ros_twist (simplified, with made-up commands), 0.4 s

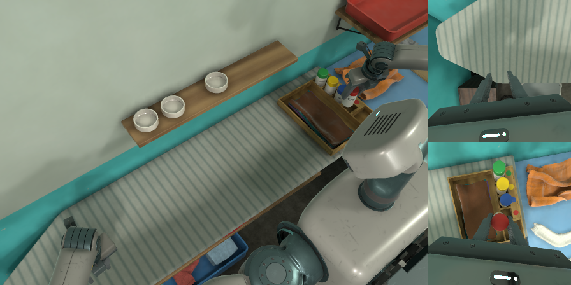R 452 -557 130, 24 -9 -97, -36 -93 -1, 41. L 428 490 132, 11 1 -99, 11 -99 0, 45. Base. Camera -56 485 1312, 44 -36 -82, -61 -79 2

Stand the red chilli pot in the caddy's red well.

right_twist: {linear: {x: 0.009, y: -0.055, z: -0.062}, angular: {x: 0.00, y: 0.00, z: 0.00}}
right_gripper: {position: 0.038}
left_twist: {linear: {x: 0.000, y: -0.001, z: 0.000}, angular: {x: 0.00, y: 0.00, z: 0.00}}
left_gripper: {position: 0.045}
cmd_vel: {linear: {x: 0.000, y: 0.000}, angular: {z: 0.000}}
